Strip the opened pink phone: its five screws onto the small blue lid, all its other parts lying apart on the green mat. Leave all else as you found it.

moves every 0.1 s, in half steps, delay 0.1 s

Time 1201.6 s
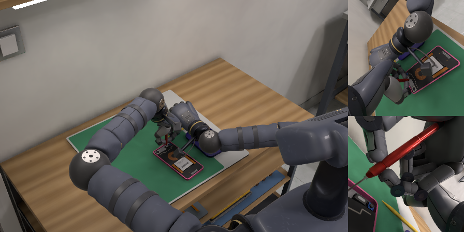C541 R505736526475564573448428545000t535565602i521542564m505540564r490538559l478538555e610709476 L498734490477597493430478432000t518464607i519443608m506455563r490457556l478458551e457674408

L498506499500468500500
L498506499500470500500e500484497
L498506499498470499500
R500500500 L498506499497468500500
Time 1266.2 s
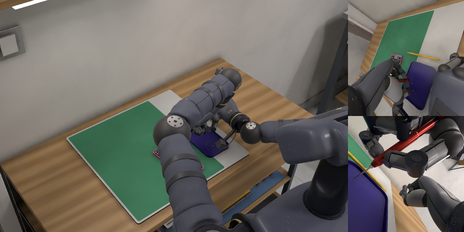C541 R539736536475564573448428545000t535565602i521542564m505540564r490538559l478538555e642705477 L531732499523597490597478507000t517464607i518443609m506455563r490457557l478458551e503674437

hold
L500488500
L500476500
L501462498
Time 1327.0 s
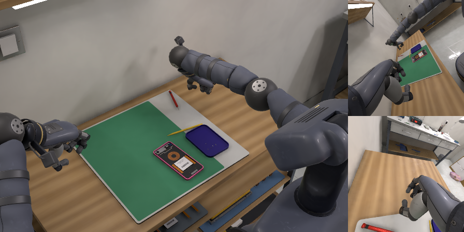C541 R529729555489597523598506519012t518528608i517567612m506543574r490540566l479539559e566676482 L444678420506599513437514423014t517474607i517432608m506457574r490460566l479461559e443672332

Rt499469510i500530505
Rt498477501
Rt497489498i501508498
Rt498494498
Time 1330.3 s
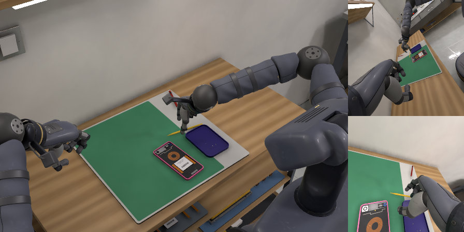C541 R511726503486599498481500598032t515515625i515579626m506543574r490540566l478539560e600656492 L444678420506599513437514423014t517474607i517432608m506457574r490460566l479461559e443672332

R485500459500464497500
R485500459498464496500
R483500460498464496500
R485500462500464497500
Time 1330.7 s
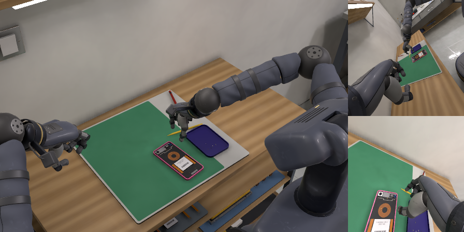C541 R508726494490599494454501589032t515515625i515579626m506543574r490540566l478539560e600655492 L444678420506599513437514423014t517474607i517432608m506457574r490460566l479461559e443672332

R486502460500462497500
R488510464498468499500e497502500
R490526474498478499500
R494536485498488499500
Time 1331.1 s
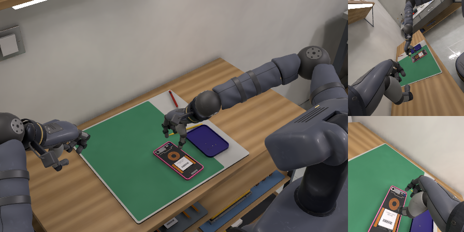C541 R505728486494599492434502575032t515515625i515579626m506543574r490540566l478539560e600656492 L444678420506599513437514423014t517474607i517432608m506457574r490460566l479461559e443672332

R498538493500494500500
R498528499
R501514498
hold
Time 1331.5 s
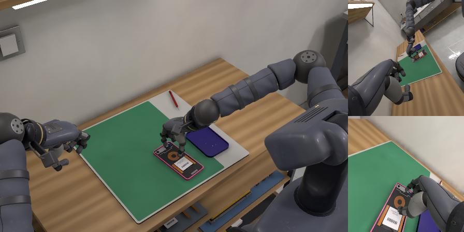C541 R504735484495599491430503572032t515515625i515579626m506543574r490540566l478539560e598660493 L444678420506599513437514423014t517474607i517432608m506457574r490460566l479461559e443672332

hold
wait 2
R500506500
R500512497
R501512496
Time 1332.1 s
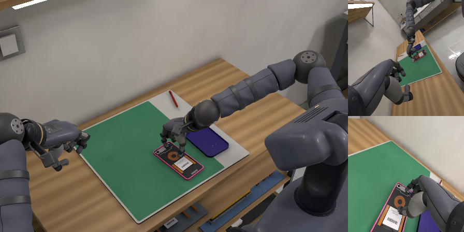C541 R505735484495599491430502572032t515515625i515579626m506543574r490540566l478539560e598660493 L444678420506599513437514423014t517474607i517432608m506457574r490460566l479461559e443672332

R501510498
R502508501
hold
R500502500
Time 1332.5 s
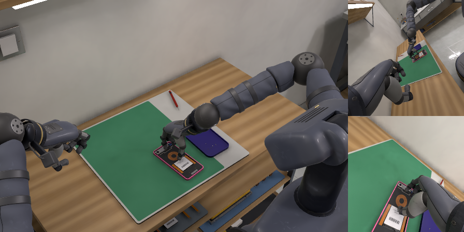C541 R505738484495599491430503572032t515515625i515579626m506543574r490540566l478539560e598662493 L444678420506599513437514423014t517474607i517432608m506457574r490460566l479461559e443672332

R500502500
R500502500
hold
hold
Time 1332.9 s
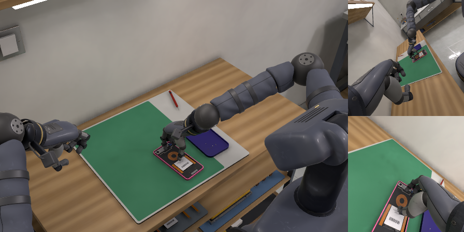C541 R505738484495599491430502572032t515515625i515579626m506543574r490540566l478539560e598662493 L444678420506599513437514423014t517474607i517432608m506457574r490460566l479461559e443672332

hold
R500502500
hold
hold
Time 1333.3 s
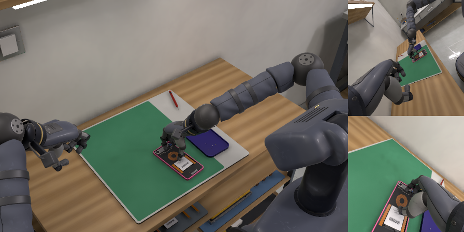C541 R505738484495599491430502572032t515514625i515579626m506543574r490540566l478539560e598662493 L444678420506599513437514423014t517474607i517432608m506457574r490460566l479461559e443672332

hold
Rt500507500i500495500
hold
Ri500494500
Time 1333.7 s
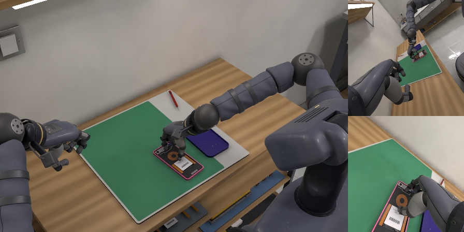C541 R505738484495599491430503572029t515516625i515577626m506543574r490540566l478539560e598662493 L444678420506599513437514423014t517474607i517432608m506457574r490460566l479461559e443672332

R500502500t500502500i500497500
Rt500505499i500495499l501500499
Rt501510498i501491498m500500497r500500497l501500497
Rt501514497i501488497
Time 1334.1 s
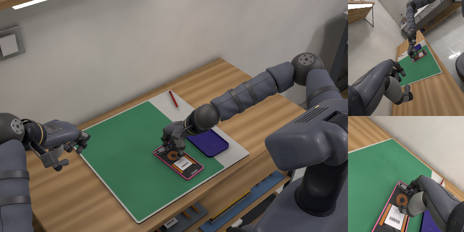C541 R505738484495599491430503572022t515520624i515572625m506543574r490540566l479539560e598662493 L444678420506599513437514423014t517474607i517432608m506457574r490460566l479461559e443672332

Ri501490498m500500497r500500497l501500497
Rm500500497r500500497l501500497
Rt500501501i500499501m500500497r500500497
Rt500500501m500500497r500500497
